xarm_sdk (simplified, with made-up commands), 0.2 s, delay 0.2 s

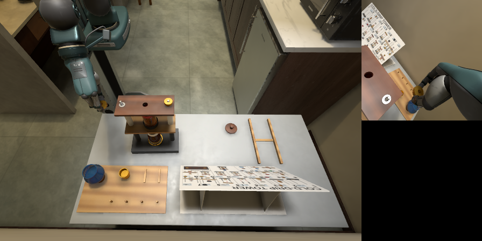R 193 -565 370, 0 0 -100, 20 -98 0, 12, tips 15 27 124, 15 64 125, 6 44 63. Base. Camera 428 -888 787, 0 53 -85, 100 -2 -1
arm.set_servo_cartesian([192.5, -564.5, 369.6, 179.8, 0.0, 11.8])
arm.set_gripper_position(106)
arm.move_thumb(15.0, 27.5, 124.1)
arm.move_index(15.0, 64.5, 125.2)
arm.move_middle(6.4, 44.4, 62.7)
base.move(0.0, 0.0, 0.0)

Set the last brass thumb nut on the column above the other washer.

arm.set_servo_cartesian([197.4, -559.1, 369.3, 179.9, 0.1, 12.3])
arm.set_gripper_position(0)
arm.move_thumb(17.2, 46.5, 118.5)
arm.move_index(18.4, 45.4, 118.7)
arm.move_middle(6.4, 44.5, 62.8)
base.move(0.4, 0.0, 0.0)
